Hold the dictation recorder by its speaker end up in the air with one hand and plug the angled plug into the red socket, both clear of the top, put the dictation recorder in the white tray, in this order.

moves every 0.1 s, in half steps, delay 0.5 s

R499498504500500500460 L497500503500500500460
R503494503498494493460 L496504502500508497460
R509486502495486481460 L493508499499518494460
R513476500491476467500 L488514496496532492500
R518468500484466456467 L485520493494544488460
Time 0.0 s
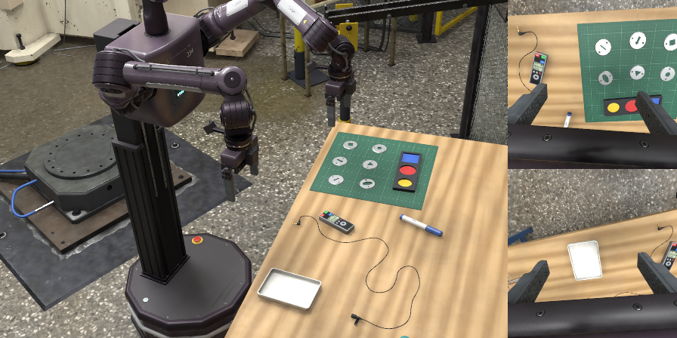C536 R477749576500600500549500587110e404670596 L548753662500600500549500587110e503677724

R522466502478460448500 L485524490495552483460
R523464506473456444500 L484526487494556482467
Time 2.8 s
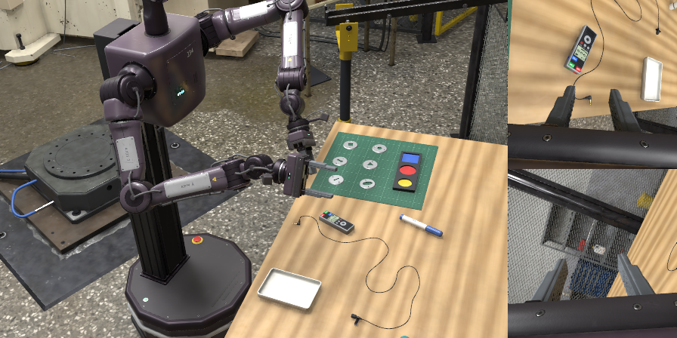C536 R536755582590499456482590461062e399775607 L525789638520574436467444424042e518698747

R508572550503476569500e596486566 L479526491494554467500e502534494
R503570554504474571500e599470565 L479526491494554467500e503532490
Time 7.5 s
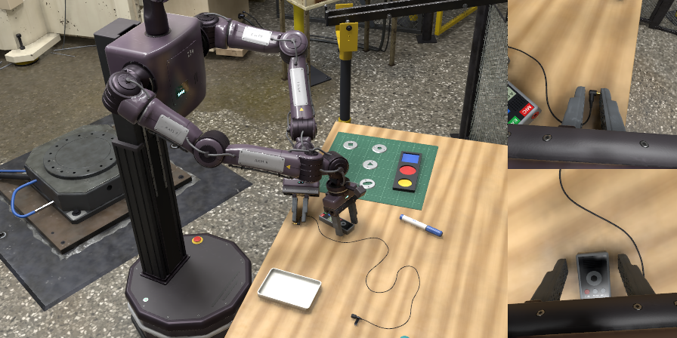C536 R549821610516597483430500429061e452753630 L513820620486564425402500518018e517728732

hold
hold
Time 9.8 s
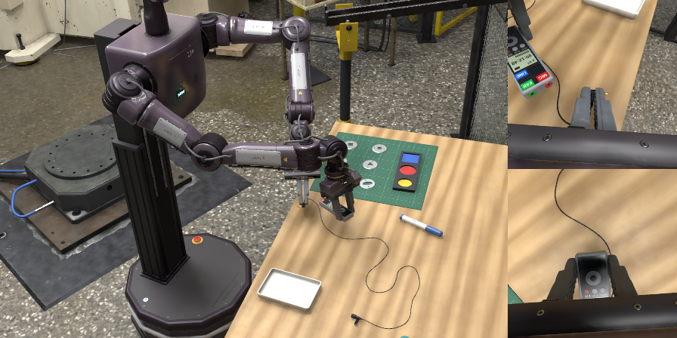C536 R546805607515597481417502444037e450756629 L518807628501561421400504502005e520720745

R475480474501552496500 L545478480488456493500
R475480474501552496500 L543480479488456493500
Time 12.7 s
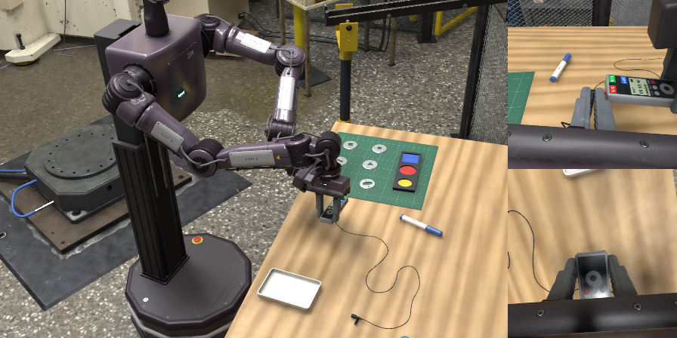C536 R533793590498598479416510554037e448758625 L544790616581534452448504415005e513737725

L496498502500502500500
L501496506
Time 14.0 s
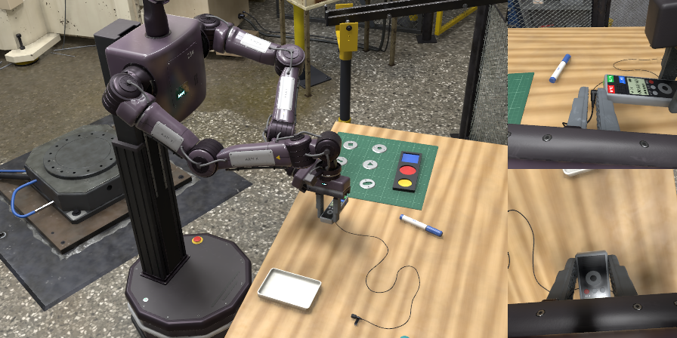C536 R533793590498598479416510554037e448758626 L543790616581533452447504415009e513737725

L484494513
L487490513
L494486511
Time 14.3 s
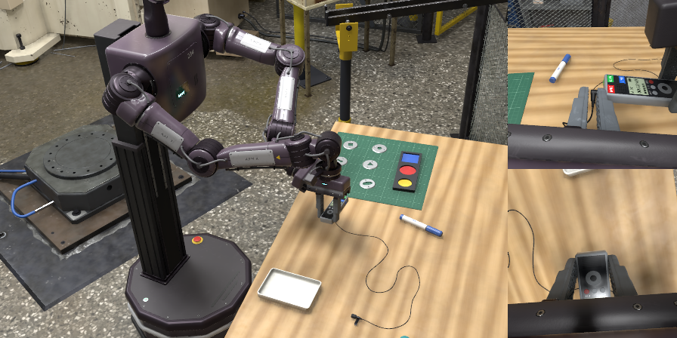C536 R533793590498598479416509554037e448758626 L543790616581533452447504415009e513737725

L506486512
L516490515
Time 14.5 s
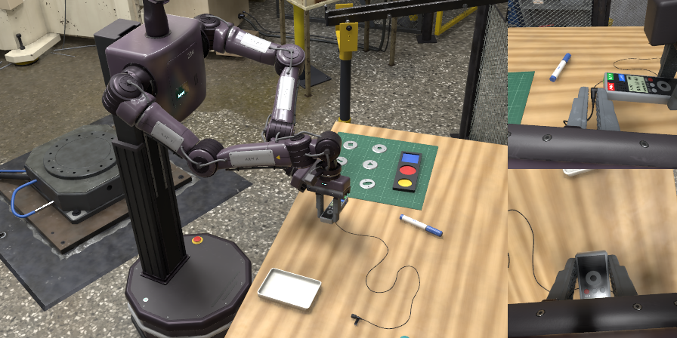C536 R533793590498598479416509554037e448758626 L543790616581533452447504415010e513736725

L524498512500502500500
L527504504502504501500
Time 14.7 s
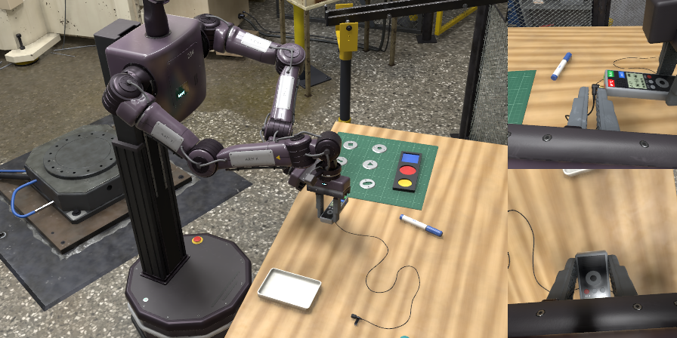C536 R533793590498598479416510554037e448758625 L541790618581533452447504415009e514736726

L528508497503506500500
L522510489504506498500
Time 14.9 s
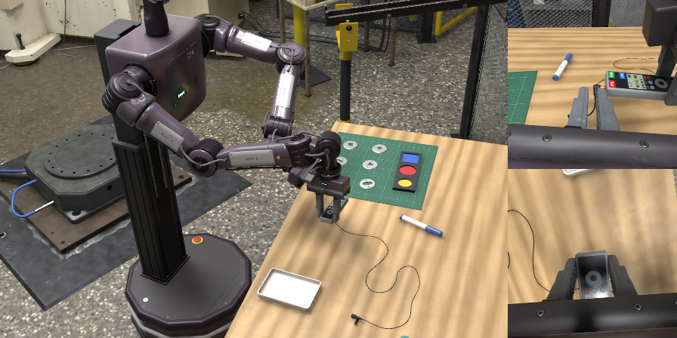C536 R533793590498598479416510554037e448758625 L541788619581533452447504415009e514736727

L507506488
L495500491500502500500
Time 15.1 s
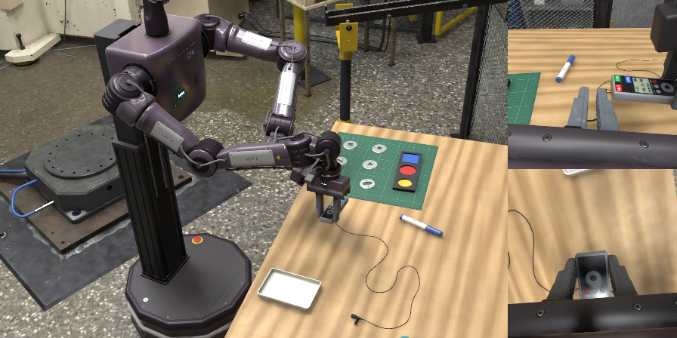C536 R533793590498598479416510554037e448758625 L542787620581533452448504415009e515735729

L489498491
L488498490500502500500
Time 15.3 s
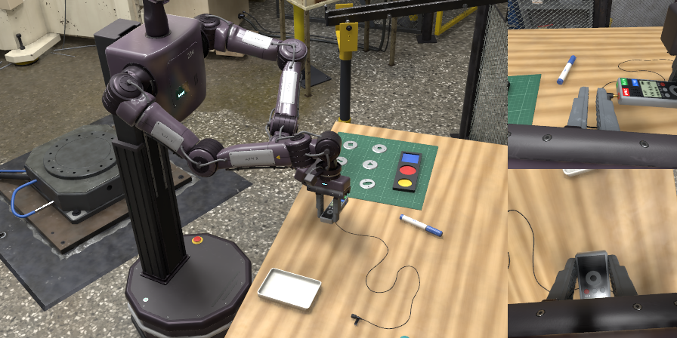C536 R533793590498598479416510554037e448758625 L546788620580534450446505416009e516734730

L484500487499504502500
L481500485497504503500
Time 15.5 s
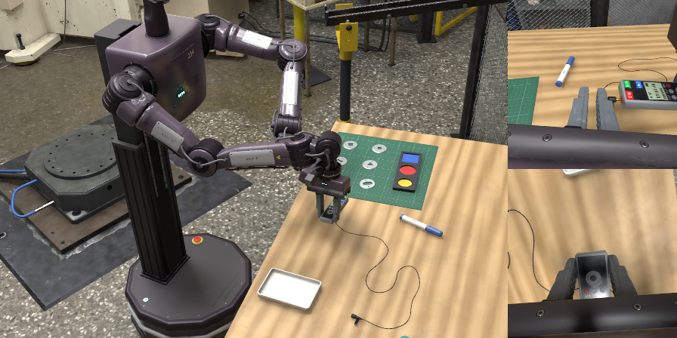C536 R533793590498598479416510554037e448758625 L549789619579534449444506417009e516734730

L478500482497504503500
L475500480497506503500
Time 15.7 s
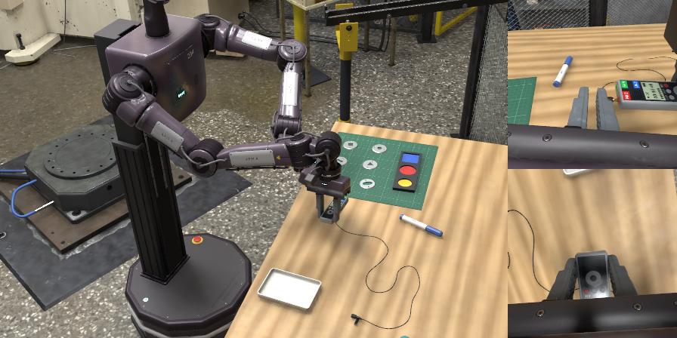C536 R533793590498598479416510554037e448758625 L548790618579534449444506418009e515734729

L475500480
L477498481497506503500
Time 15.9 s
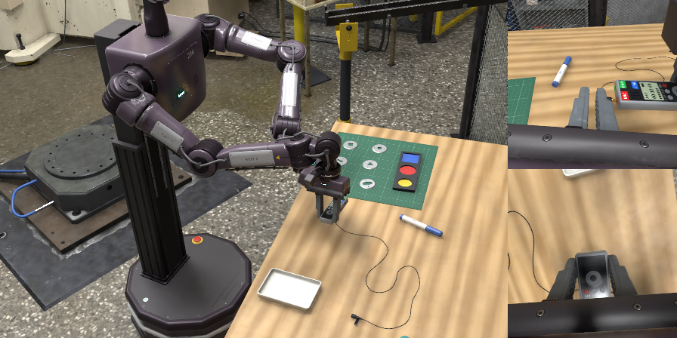C536 R532793590498598479416509554037e448758625 L548790617579534449444506418008e515734728

L479498485
L480496486
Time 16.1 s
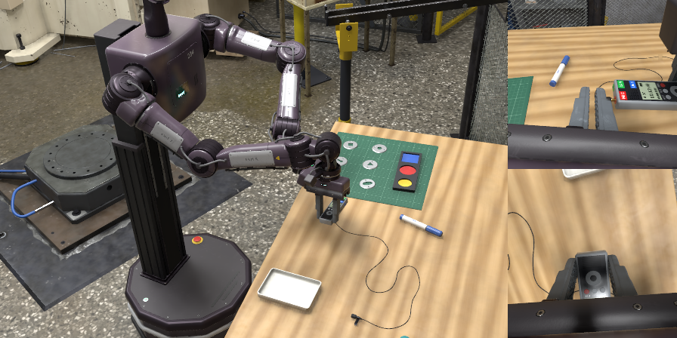C536 R532793589497598479416509554037e448758625 L547790616579534448444506418007e515735727

hold
hold
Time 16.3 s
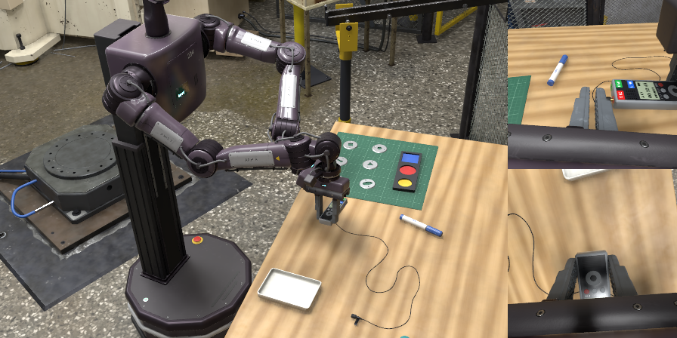C536 R532793589497598478416509554037e448758625 L546790615578534448443505418006e514735727

L487496497
L494496508
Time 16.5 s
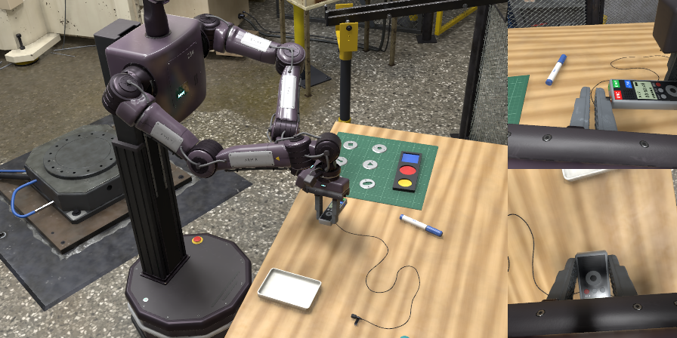C536 R532793589497598478416509554037e448758625 L546790614578535448443505418005e514736726

L504494521
R502496507 L512494533
R492498494500492497500 L517494545
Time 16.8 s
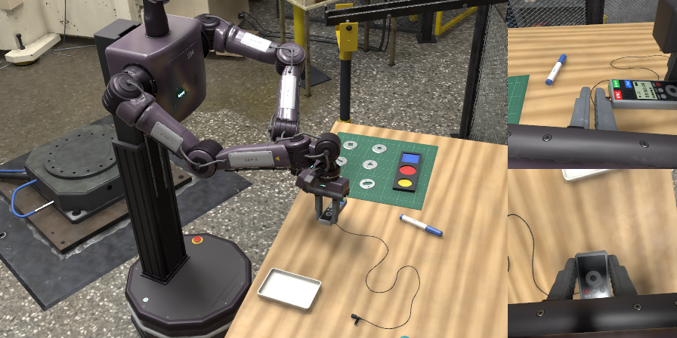C536 R532793589497598478416509554037e447758625 L546790614578535448443505418005e514736726

R482502480498476499500 L516492550500502500533
R474504471499464502500 L502486551
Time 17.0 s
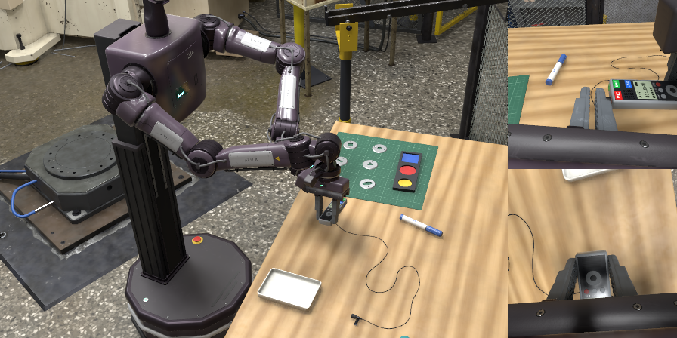C536 R532793589497598478416509553037e448758625 L546790615578535448443505418007e514735726

R468506463497456503500 L488482552
R466506459496452502500 L477478554
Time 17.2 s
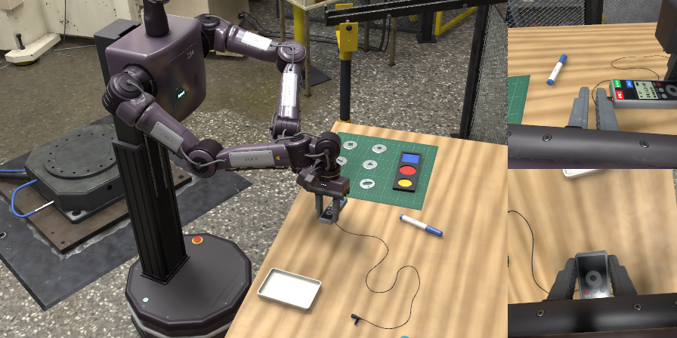C536 R532793590497598479416509553037e448758625 L546790616577535447442504419008e515734729

R468506461496452502500 L470478553
R468506461497452503500 L468476552
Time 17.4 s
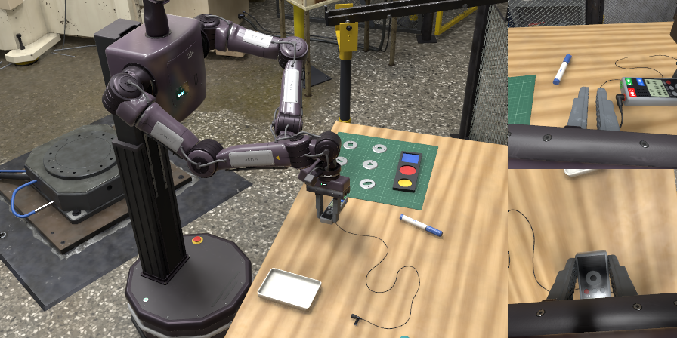C536 R532793589499598479415510551037e447759625 L549790621577535446441504419009e517733733

R468508463497452503500 L470478550
R468508463497452503500 L477482541
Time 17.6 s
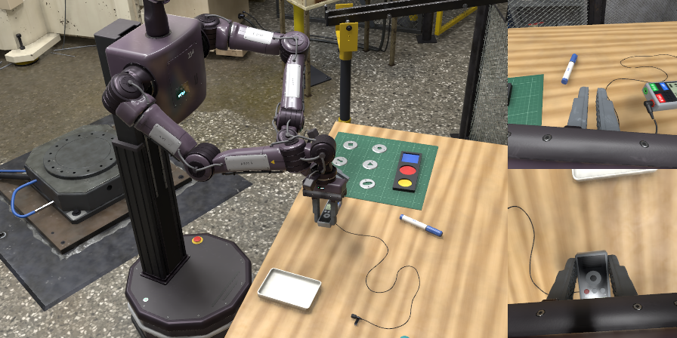C536 R530793586501598478408510539037e445761624 L549788627576535445441504420009e518730739

R469506462497452503500 L483486530
R468506461496452502500 L490492518
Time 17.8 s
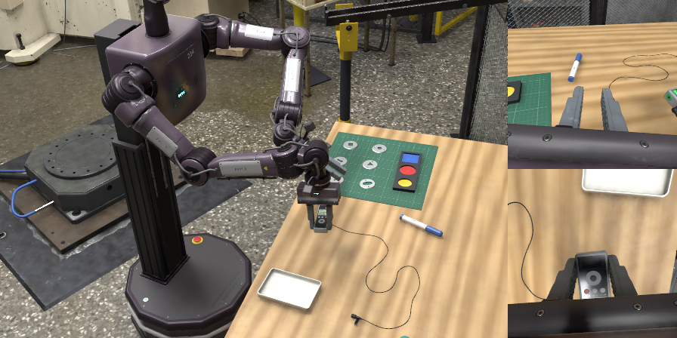C536 R526794582504597477403509521037e441764623 L547786633576535445440504420029e519728744

R466506462497452500500 L495498506
R466508462497452503500
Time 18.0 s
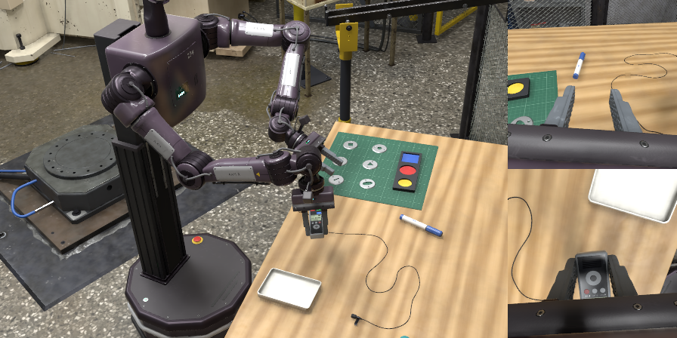C536 R523795577508597477400508502037e439766622 L543784639576535445440504420042e520726749

R468506463497452503500
R468506463497452503500
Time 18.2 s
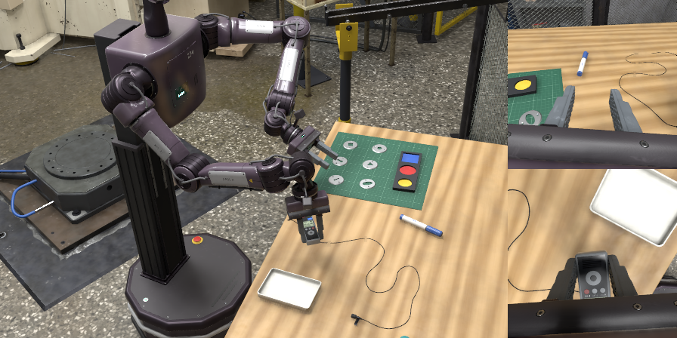C536 R519796573511597478402507483037e437768621 L540782643576535445440504420042e520724753

R468506463497452503500 L499498502
R468508463497452503500
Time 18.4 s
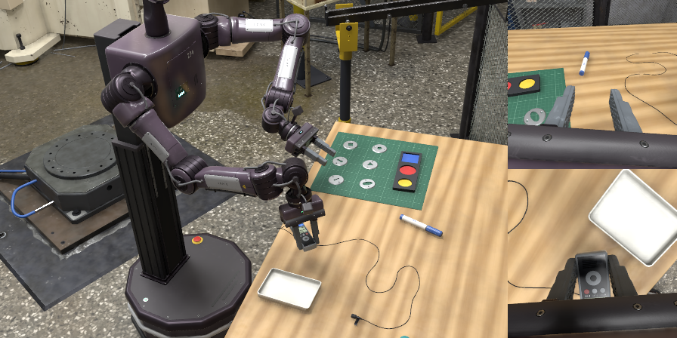C536 R516797568514597479407506465037e435769620 L539781645576535445441504420042e520723754

R472514464499454502500
R488526470499466502500
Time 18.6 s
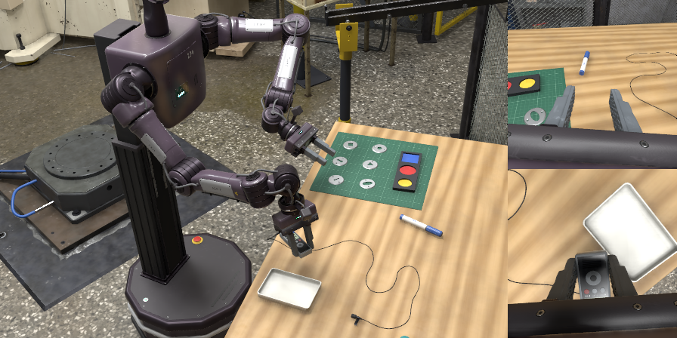C536 R513799564517597481415504448037e434769619 L539781645576535445441504420042e520723754

R505538478499480502500
R510534488
